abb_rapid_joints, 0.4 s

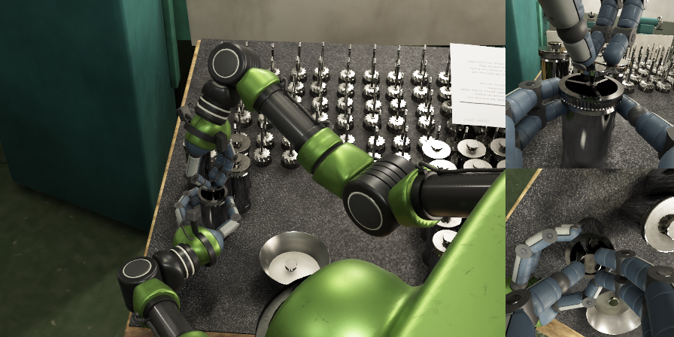R joints -5 47 63 41 -104 104, 713 -102 148, 0 -1 -100, 6 -100 1, 9, tips 0 -13 144, 12 13 146, -12 12 146. L joints -11 31 46 91 -81 -13, 709 -99 97, 63 -78 -1, -78 -63 -1, 45, tips 0 31 145, 12 -33 146, -12 -30 147. Torso joints 580. Camera -161 511 1157, 57 -46 -68, -64 -77 -1
T_ROB_R: MoveAbsJ [-4.6,47.2,62.9,41.0,-104.5,103.8], vmax, fine, tool0;
T_ROB_R: g_MoveTo 8.5;
T_ROB_R: Set_thumb [0.0,-13.3,144.4];
T_ROB_R: Set_index [11.5,13.1,146.0];
T_ROB_R: Set_middle [-11.5,11.5,145.7];
T_ROB_L: MoveAbsJ [-10.6,31.0,45.8,91.4,-80.7,-13.2], vmax, fine, tool0;
T_ROB_L: g_MoveTo 45.0;
T_ROB_L: Set_thumb [0.0,30.8,144.5];
T_ROB_L: Set_index [11.5,-32.6,146.3];
T_ROB_L: Set_middle [-11.5,-30.0,146.6];
Set_torso [580.1];

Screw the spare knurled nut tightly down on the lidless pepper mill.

T_ROB_R: MoveAbsJ [-4.5,49.3,57.2,42.0,-108.5,93.7], vmax, fine, tool0;
T_ROB_R: g_MoveTo 0.0;
T_ROB_R: Set_thumb [0.0,-4.0,141.5];
T_ROB_R: Set_index [11.5,6.0,143.2];
T_ROB_R: Set_middle [-11.5,4.4,142.8];
T_ROB_L: MoveAbsJ [-10.5,31.1,45.5,91.3,-80.8,-13.2], vmax, fine, tool0;
T_ROB_L: g_MoveTo 30.0;
T_ROB_L: Set_thumb [0.0,3.5,134.3];
T_ROB_L: Set_index [11.5,-9.6,140.3];
T_ROB_L: Set_middle [-11.5,-7.1,139.6];
